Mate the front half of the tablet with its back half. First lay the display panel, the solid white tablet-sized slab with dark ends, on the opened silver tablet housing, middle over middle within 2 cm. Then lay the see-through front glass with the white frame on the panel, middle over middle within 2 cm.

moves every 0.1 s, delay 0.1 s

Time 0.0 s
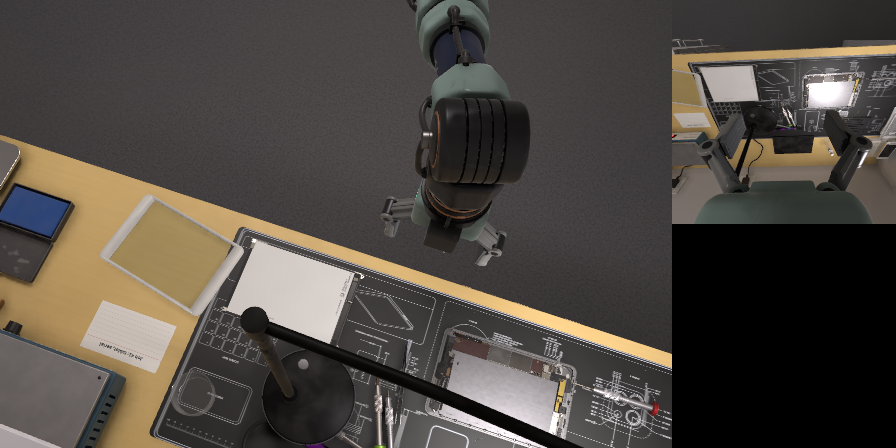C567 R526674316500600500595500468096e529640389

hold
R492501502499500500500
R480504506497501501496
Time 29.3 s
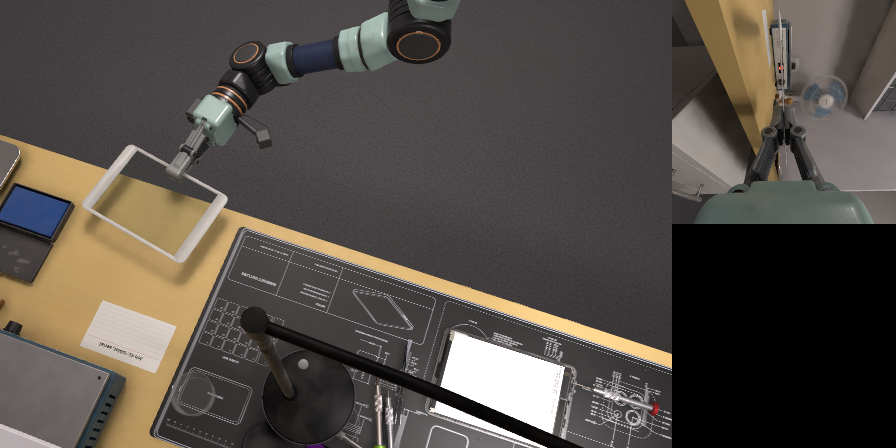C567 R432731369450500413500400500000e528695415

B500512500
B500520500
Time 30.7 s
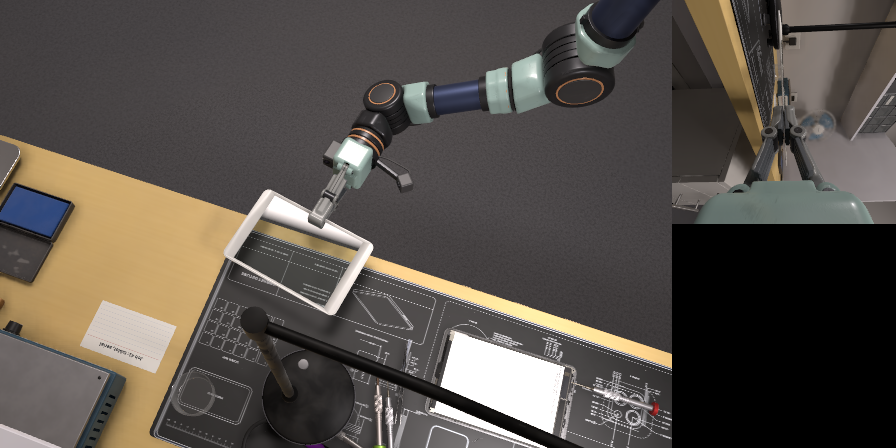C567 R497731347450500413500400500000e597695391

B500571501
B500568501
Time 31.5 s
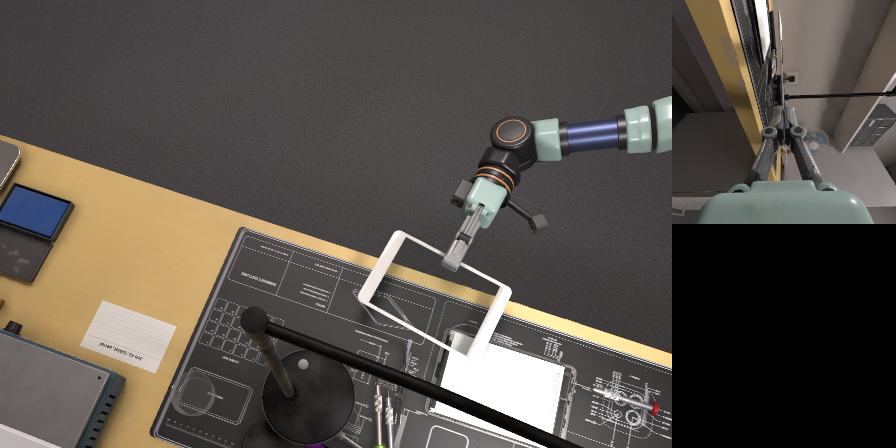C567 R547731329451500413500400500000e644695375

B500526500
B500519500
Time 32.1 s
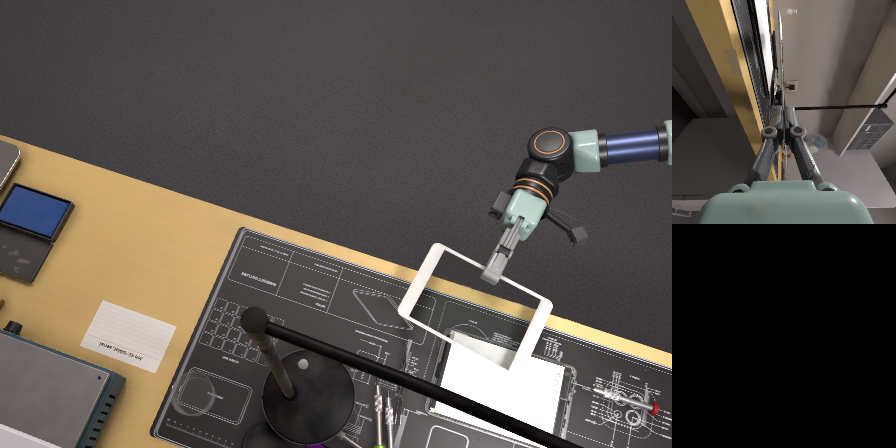C567 R556731326451500413500400500000e652695372

hold
hold
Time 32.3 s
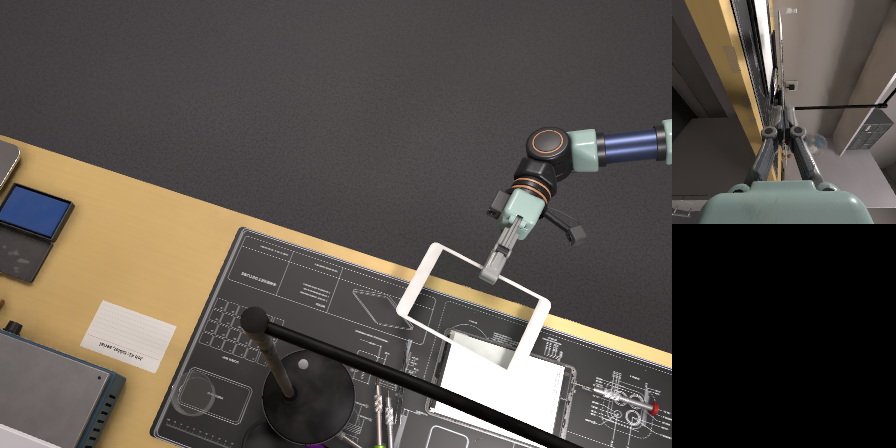C567 R556731326451500413500400500000e652695372

R503497488502497499500
R506495474505495497500
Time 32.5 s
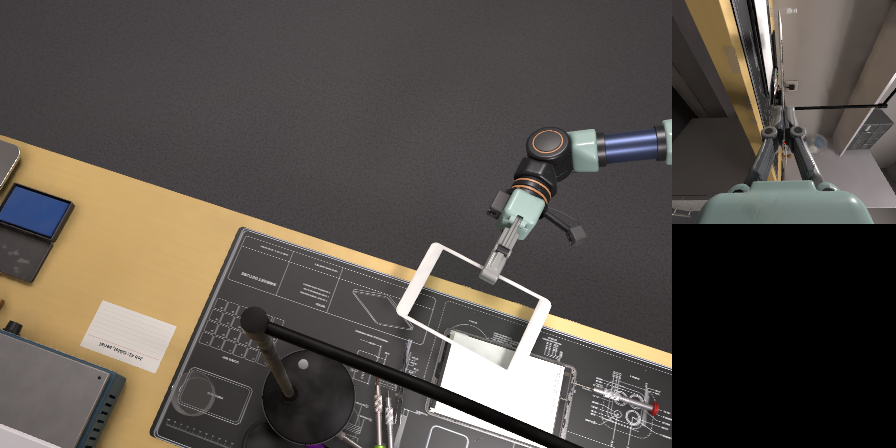C567 R557731325452501412500400499000e652695372

R508492461508493496500
R510491455510491495500
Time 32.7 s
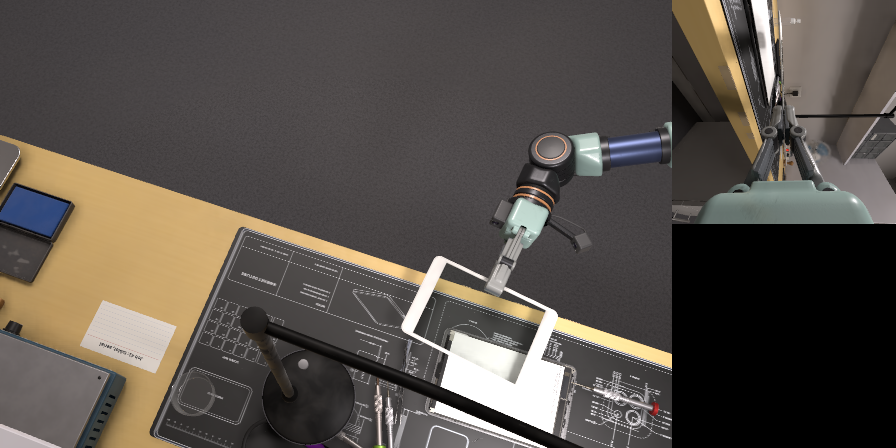C567 R558730317456508410497400493000e654695372

R510491455510490495500
R509493459509491496500
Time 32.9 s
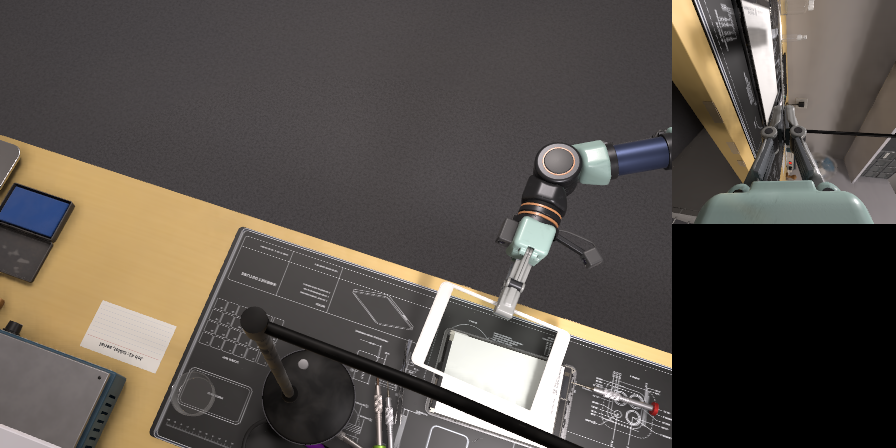C567 R560728307463516409494401485000e654695371

R507499469507493497500
R505505480505496498500
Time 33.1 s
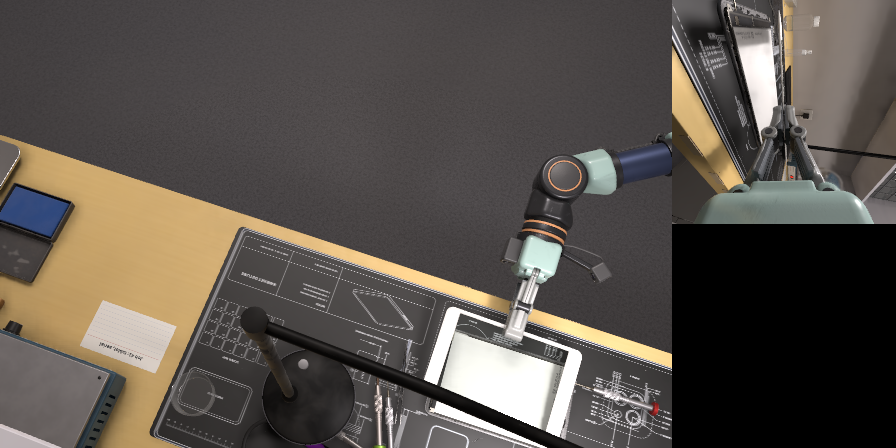C567 R562727300468522408493402479000e653695370

R502509491
R501510497
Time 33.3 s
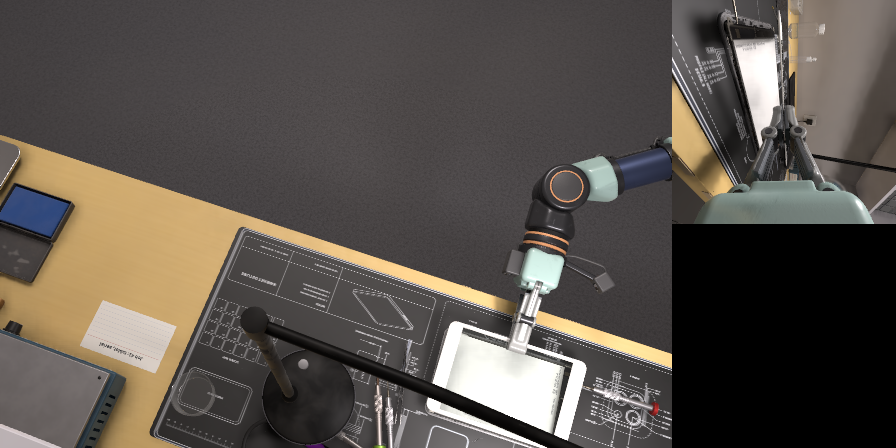C567 R563729298470524408492403477000e652695370

R500508500
hold
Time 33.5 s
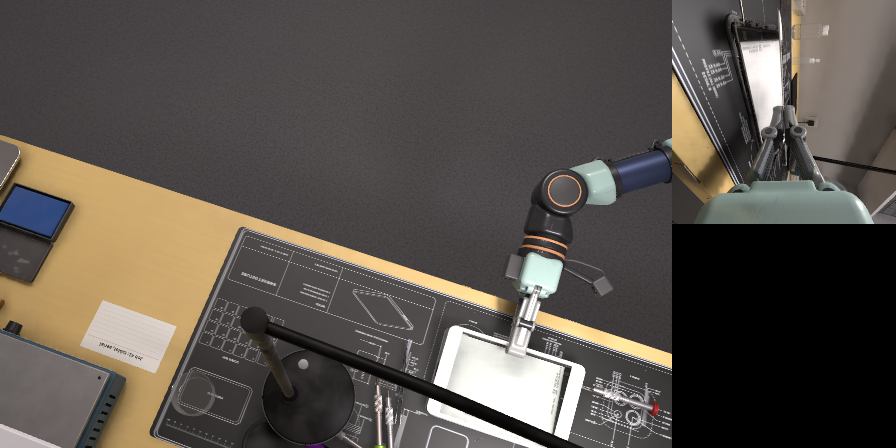C567 R563731298470524408492403477000e651695370

hold
hold
R500500500500499500514
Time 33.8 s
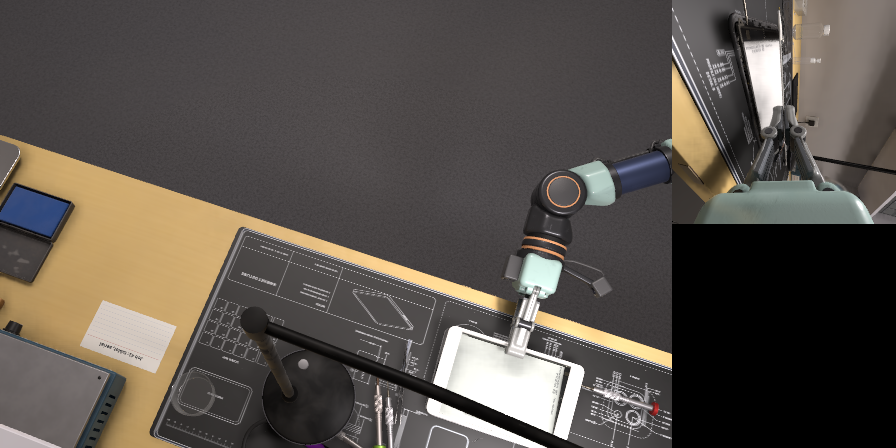C567 R563731298470524408492403477000e651695370

R500500500501499500500
R500501500506499498500
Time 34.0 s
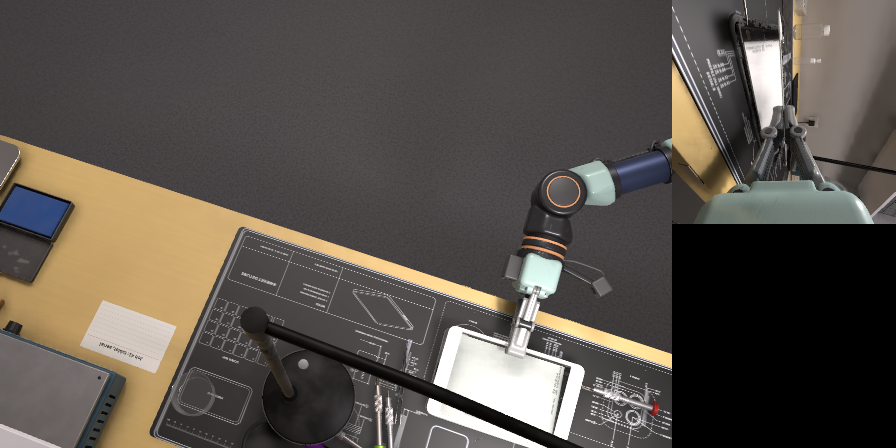C567 R563731298470525408493403477009e651695369

R501501500513500495500
R500501500516500495500
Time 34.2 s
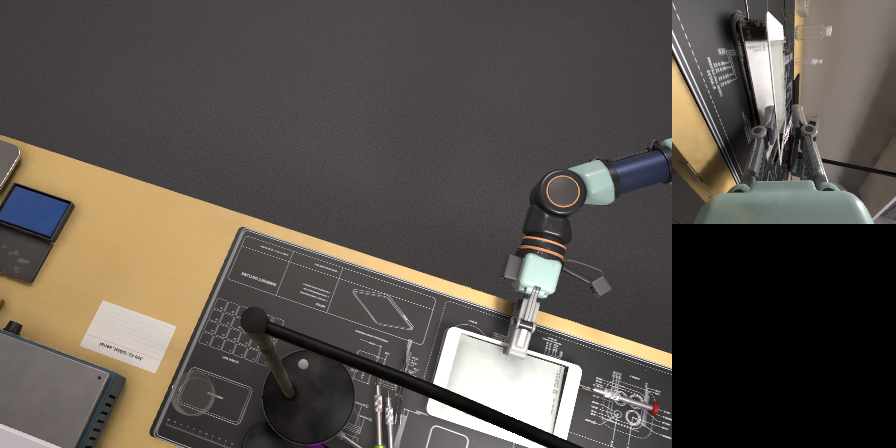C567 R563731298471530409491405471020e651695369

R500501500517500495505
R499500501516500494500
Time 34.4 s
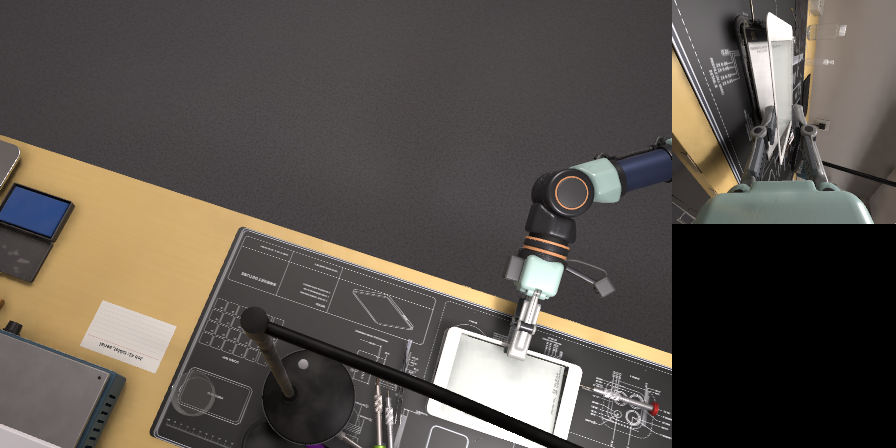C567 R563732298473542414487409460022e651695369

R500499502517500494500
R501501504517500494500
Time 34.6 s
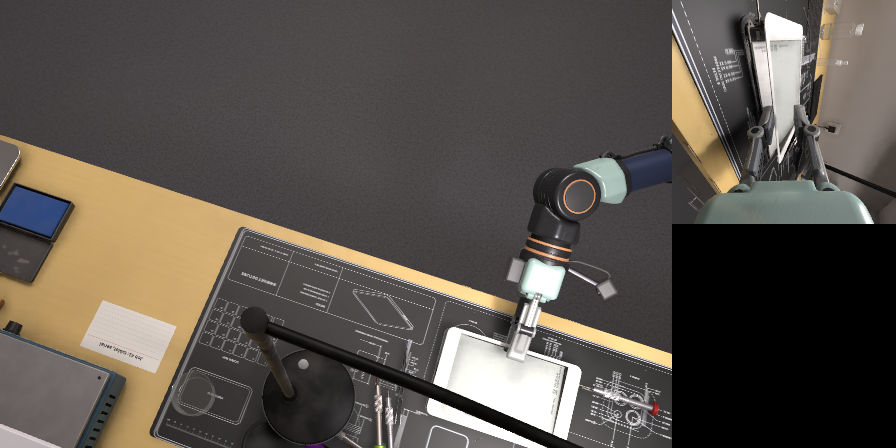C567 R563732298475553419484415450025e650695368

R502504505517500495500
R502506506516500495500
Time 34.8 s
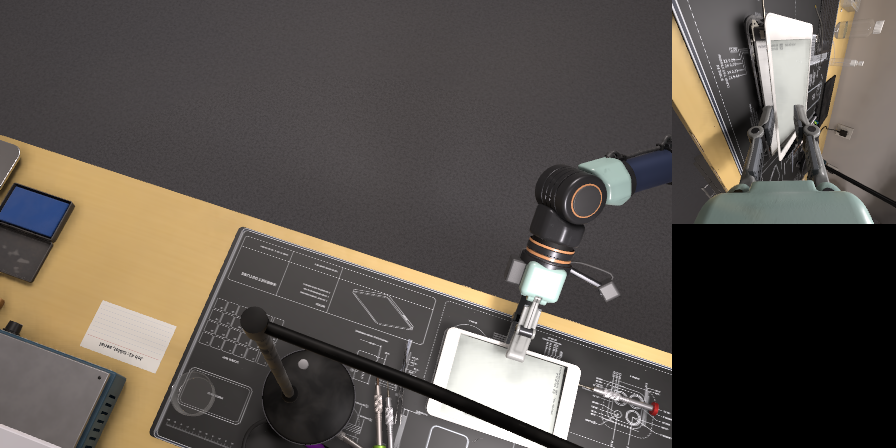C567 R563732299477564427480423439025e648695367

R502504507515500495500
R503499510
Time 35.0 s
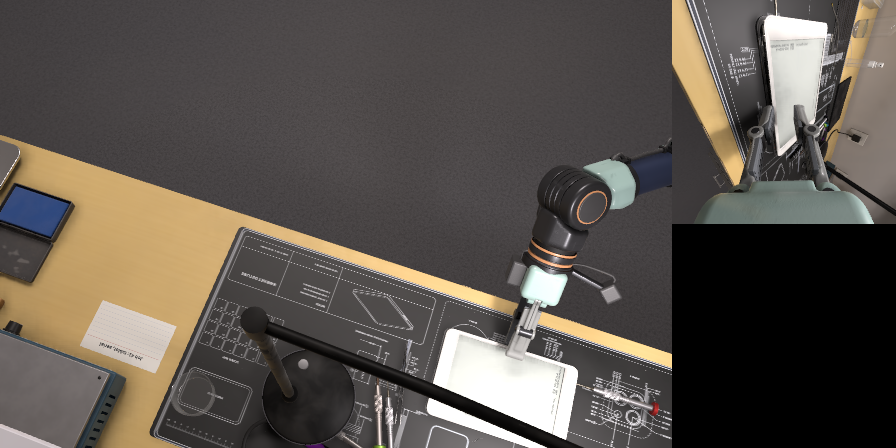C567 R564733300479572434478431431025e646694366

R504495514502500499504
R507489519496500501500
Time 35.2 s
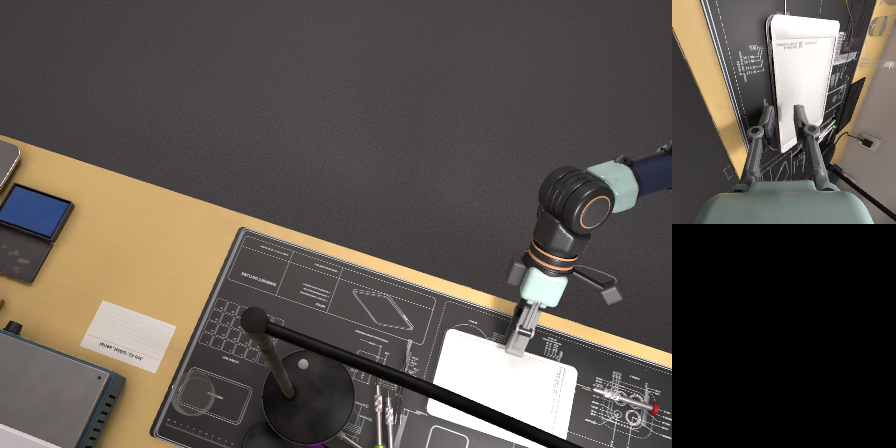C567 R564733302480576438477435428025e647695367

R507481522492500503513
R509476526491500503500
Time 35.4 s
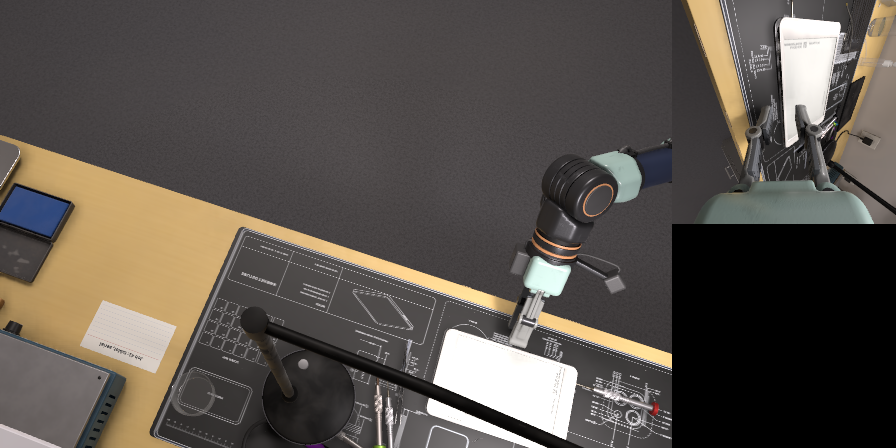C567 R565730307479573435477432430031e651695369

R510474530491500503518
R510473531492499503500
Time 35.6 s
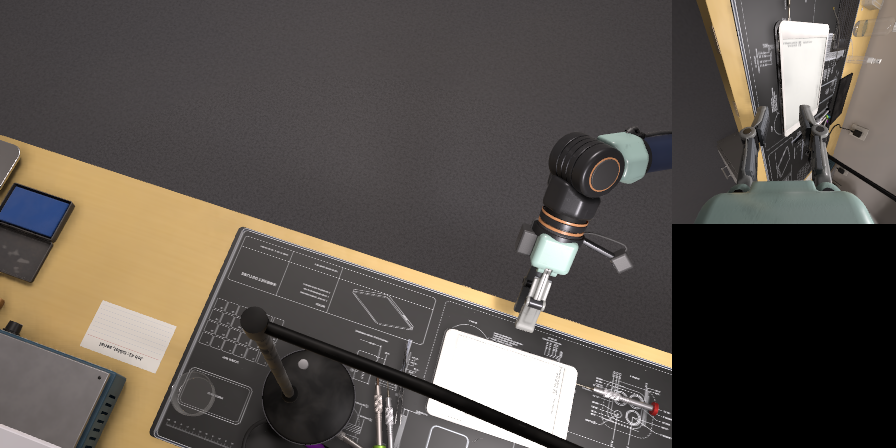C567 R567724313477568431479427435042e655695371

R510474531493499502515
R509478527493500502500
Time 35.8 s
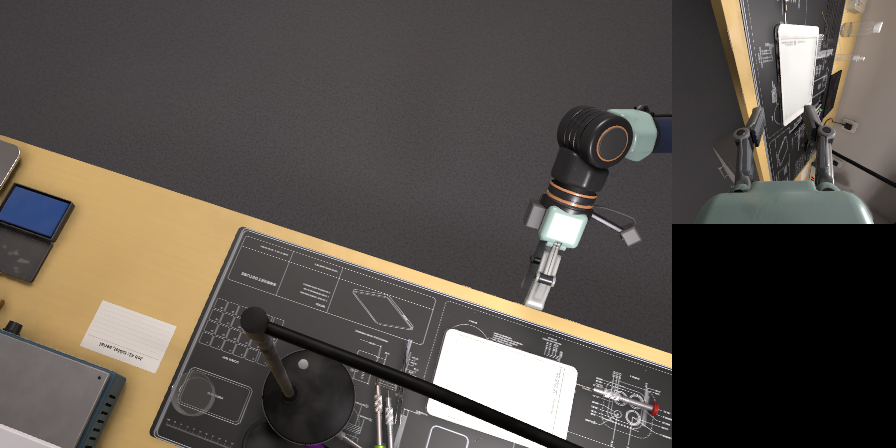C567 R570719319476564427481423439054e659696372

R507483521494500502500
R504490511
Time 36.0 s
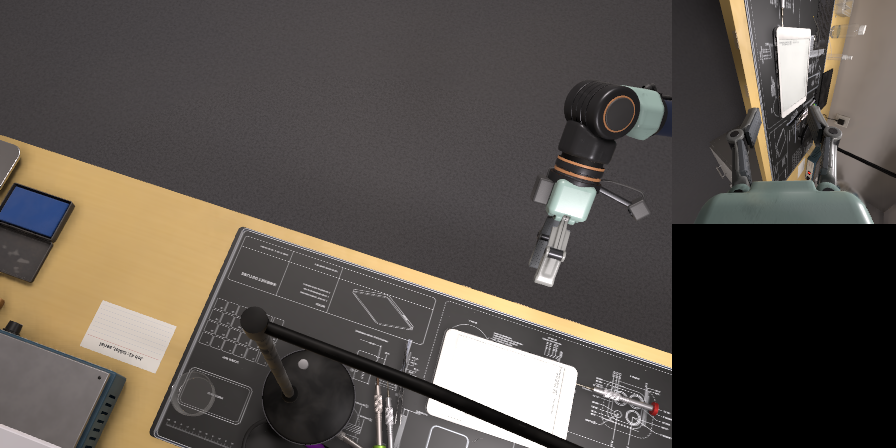C567 R571714325475560424481420443060e661696372

hold
hold
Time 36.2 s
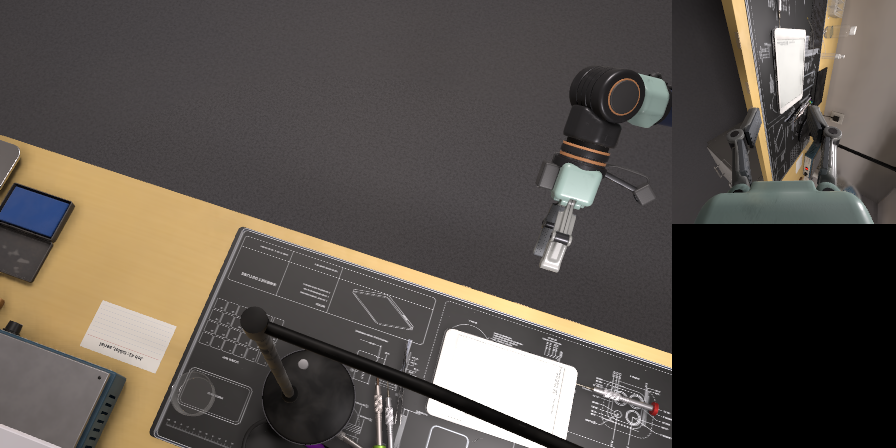C567 R572713327475559423482419444060e661696372

hold
hold
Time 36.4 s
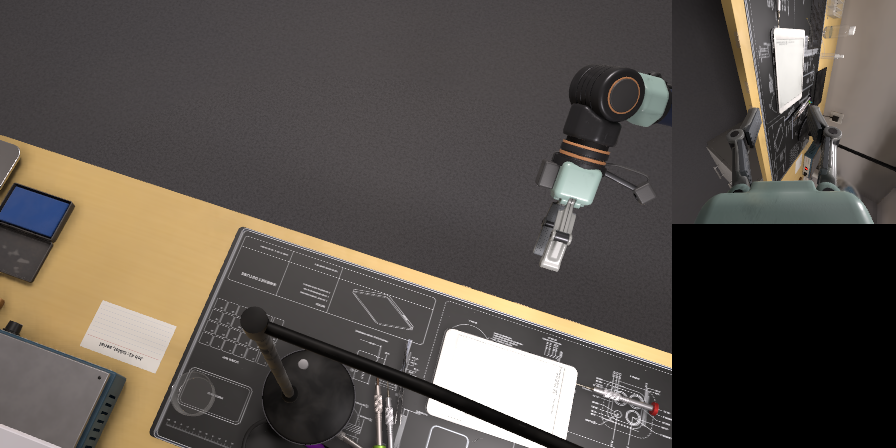C567 R572713327475559423482419444060e661696372

R500500500
hold
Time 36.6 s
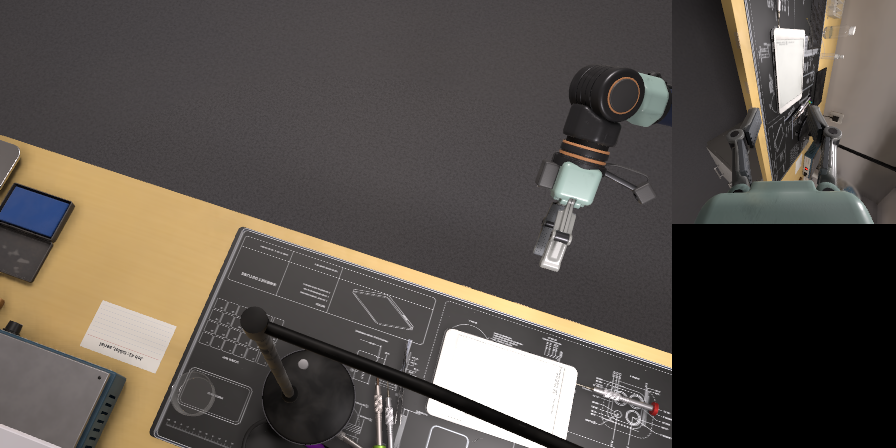C567 R572713327475559423482419444060e661696372

hold
hold
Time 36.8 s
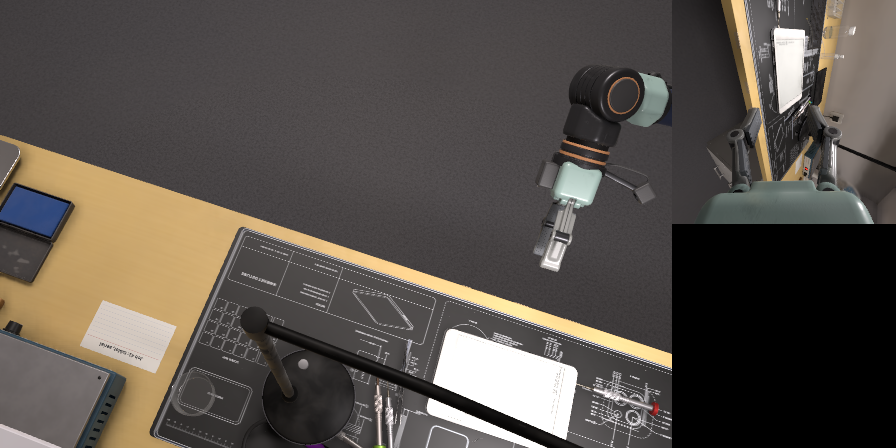C567 R572713327475559423482419444060e661696372

hold
hold
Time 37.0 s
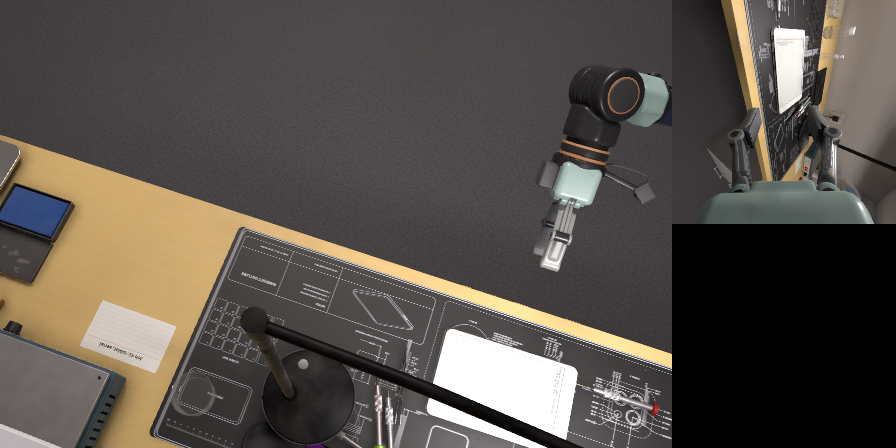C567 R572713327475559423482419444060e661696372

done
